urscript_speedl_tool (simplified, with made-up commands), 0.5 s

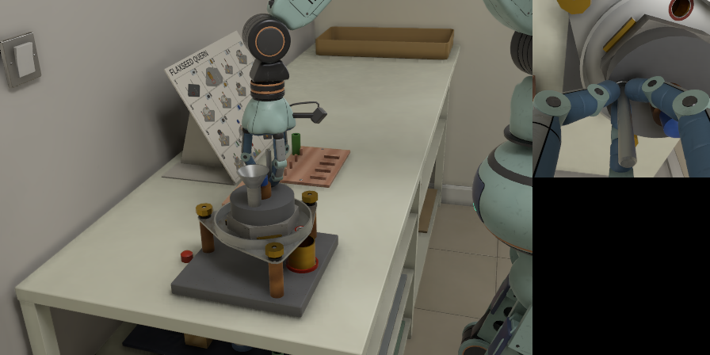R -15 469 1042, -2 100 -3, -57 -3 -82, 7, tips 0 -10 146, 11 6 147, -11 6 147. Base. Camera 647, -2 41 91, 100 5 0

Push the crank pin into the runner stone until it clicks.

speedl(in_tool([-0.001, 0.000, 0.000, 0.00, 0.00, 0.00]), a=5)
rq_move(224)
set_thumb([0.000, -0.014, 0.002])
set_index([0.018, 0.010, 0.004])
set_middle([-0.015, 0.010, 0.003])
set_base([0.000, 0.000, 0.000])
